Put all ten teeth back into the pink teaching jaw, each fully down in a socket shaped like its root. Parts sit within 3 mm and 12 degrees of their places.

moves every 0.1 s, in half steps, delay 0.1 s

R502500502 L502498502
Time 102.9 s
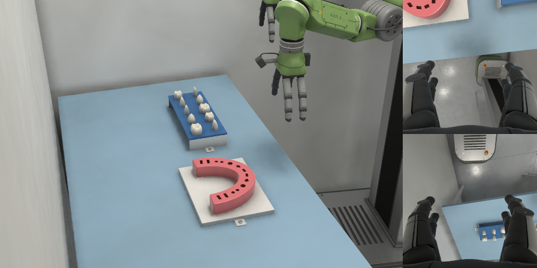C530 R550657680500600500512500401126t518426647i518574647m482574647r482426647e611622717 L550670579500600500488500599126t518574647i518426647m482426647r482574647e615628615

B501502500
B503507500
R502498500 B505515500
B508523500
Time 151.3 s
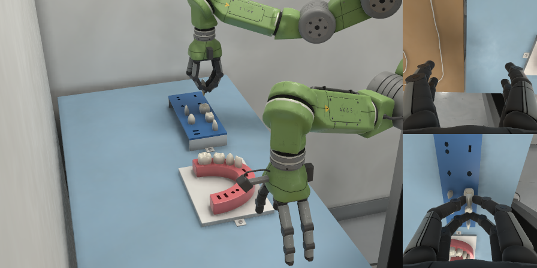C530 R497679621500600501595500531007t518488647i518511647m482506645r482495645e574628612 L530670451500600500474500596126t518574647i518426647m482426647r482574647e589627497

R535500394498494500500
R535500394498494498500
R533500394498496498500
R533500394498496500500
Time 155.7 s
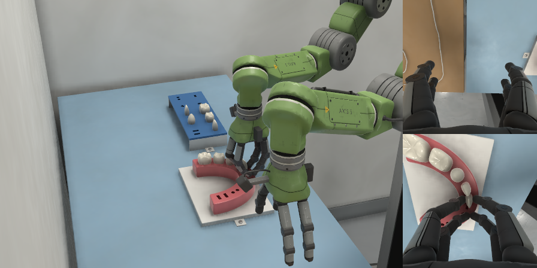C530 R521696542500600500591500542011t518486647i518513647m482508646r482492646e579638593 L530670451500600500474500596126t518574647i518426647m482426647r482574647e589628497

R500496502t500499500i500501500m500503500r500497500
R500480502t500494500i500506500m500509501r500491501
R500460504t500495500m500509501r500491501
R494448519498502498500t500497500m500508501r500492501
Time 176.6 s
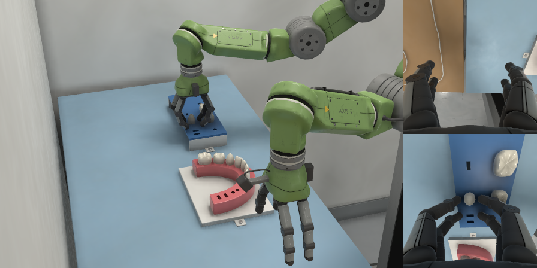C530 R486697605500600500597500526026t518479646i518521647m482521647r482479647e564636609 L530670452500600500474500596126t518574647i518426647m482426647r482574647e589628497

Rt500501500i500497499m500497499r500503499
Rt500504498i500492497m500493497r500507497
Rt500508496i500486494m500490495r500511495
R502498500t500511496i500485494m500487495r500513495
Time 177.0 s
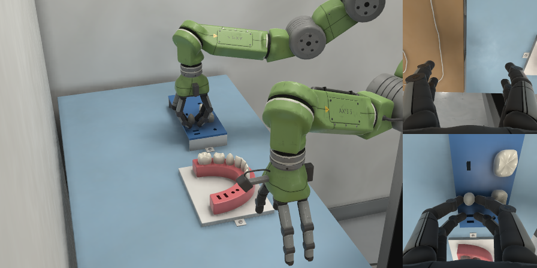C530 R486697605500600500597500526017t518483646i518516646m482511644r482489644e564636609 L530670452500600500474500596126t518574647i518426647m482426647r482574647e589628497

R502480500t500511496
R502460500t500511496
R503436494500506500500i500485494r500505498
R508422481500514500500
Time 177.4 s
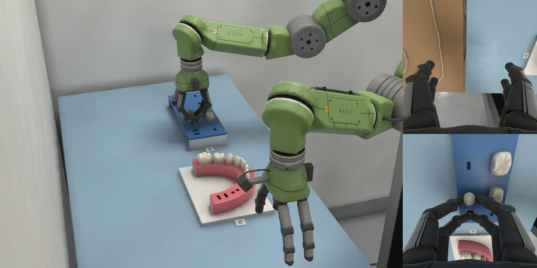C530 R487689605500600500597500524016t518483646i518515646m482506642r482494643e564634608 L530670452500600500474500596126t518574647i518426647m482426647r482574647e589628497

R517434454500520500500
R526458429500524500500
R533480410500526498500
R536492402500528498500
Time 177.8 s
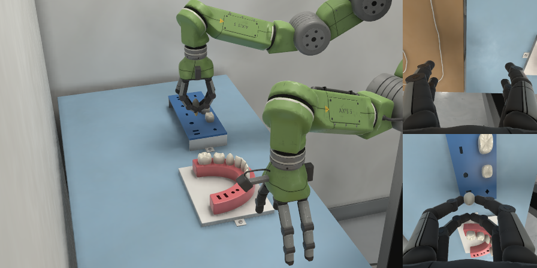C530 R491679591499600500600501507016t518483646i518515646m482506642r482494643e566632604 L530669452500600500474500596126t518574647i518426647m482426647r482574647e589628497

R537498399500528500500
R539500399498528500500
R540500401498528500500
R538498401498528498500
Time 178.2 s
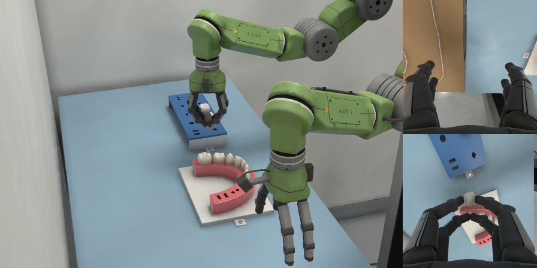C530 R499679569499600501599501486016t518483646i518515646m482506642r482494643e569634598 L530670451500600500474500596126t518574647i518426647m482426647r482574647e589628497

R538500401498528498500
R538498401498528500500
R538498401498528500500
R538498401498528500500
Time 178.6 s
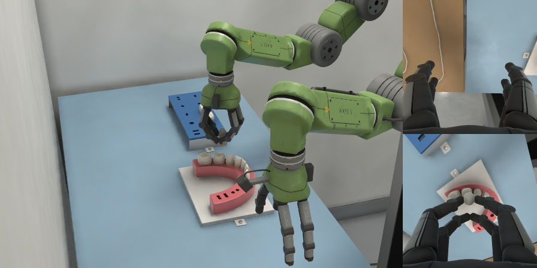C530 R507679548500600501594501466016t518483646i518515646m482506642r482494643e569635590 L530670451500600500474500596126t518574647i518426647m482426647r482574647e589628497

R538500403498526500500
R536502410498526500500
R528514429498522500500
R519526452498518500500
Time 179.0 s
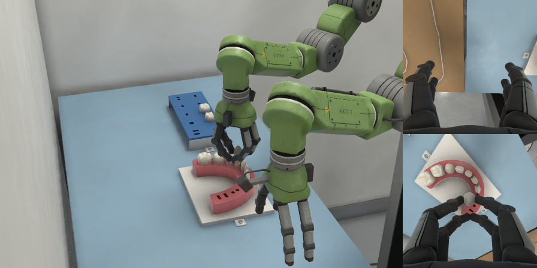C530 R514680528499600501586501450016t518483646i518515646m482506642r482494643e568635581 L530670451500600500474500596126t518574647i518426647m482426647r482574647e589628497

R512532477498512498500
R505528493
R502516502
hold
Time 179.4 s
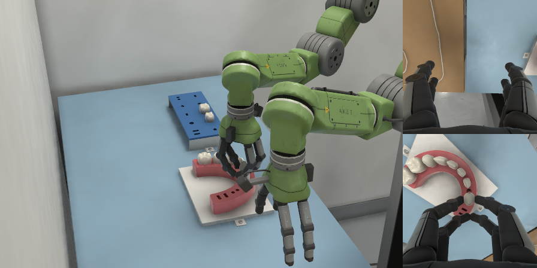C530 R515686525500600500583500445016t518483646i518515646m482506642r482494643e568636580 L530670451500600500474500596126t518574647i518426647m482426647r482574647e589628497

hold
hold
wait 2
R500498504
hold
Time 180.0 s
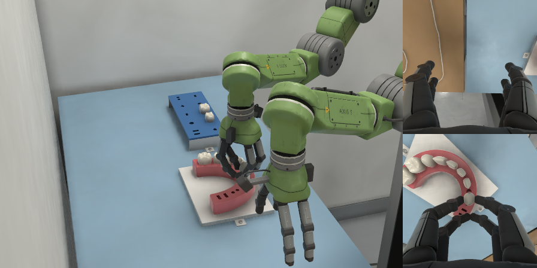C530 R515686525500600500584500445016t518483646i518515646m482506642r482494643e568636580 L530670451500600500474500596126t518574647i518426647m482426647r482574647e589628497

R500500504
hold
hold
hold
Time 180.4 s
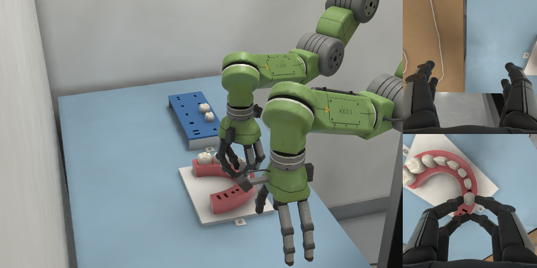C530 R515686525500600500584500445016t518483646i518515646m482506642r482494643e568636580 L530670451500600500474500596126t518574647i518426647m482426647r482574647e589628497

R502512502498500504500
R504528502499500508500
R504536502
R502532502
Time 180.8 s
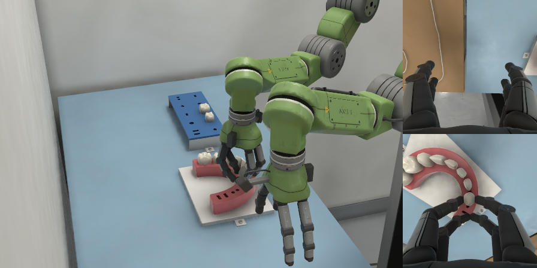C530 R515691525497600500584502445016t518483646i518515646m482506642r482494643e570638581 L530670451500600500474500596126t518574647i518426647m482426647r482574647e589628497

R502526502
R502518502
Rt500511496i500486495
hold
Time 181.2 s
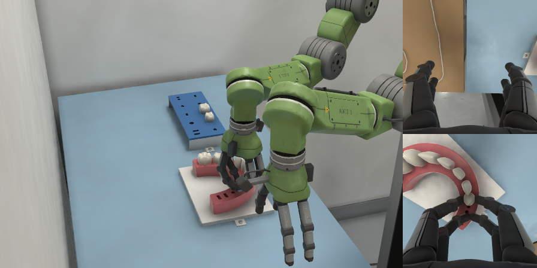C530 R515696525497600500584502445016t518483646i518515646m482506642r482494643e570639581 L530670451500600500474500596126t518574647i518426647m482426647r482574647e589628497

R502500502
hold
Rt500508497i500489496m500496499r500504499
R502498504t500503499i500496499m500499500r500501500
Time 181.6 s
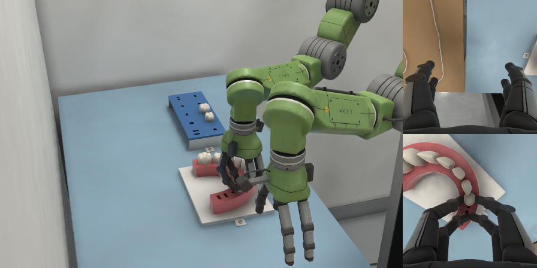C530 R515696525497600500584502445016t518484646i518516646m482506643r482494643e570639581 L530670451500600500474500596126t518574647i518426647m482426647r482574647e589628497

Rt500499500i500501500m500501500r500499500
R502498502t500499500i500501500
Rt500498500i500502500m500502500r500498500
Rt500498500i500502500m500503500r500497500
